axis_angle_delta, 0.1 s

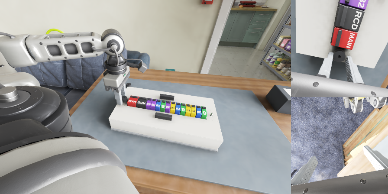R 298 -357 301, 0 0 -100, 0 100 0, 110. L 276 411 86, 0 0 -100, -81 -58 0, 30. Base. Head 49 40. Camera 96 65 411, 51 57 -64, 75 -66 0

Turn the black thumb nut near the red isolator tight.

right position: 0.0 -0.1 0.0
left position: 0.8 -1.5 0.0; rotation: 0.54 0.72 -0.44 0.1; gripper: 3.0
base: 0.0 0.0 0.0
head: -0.1 0.0
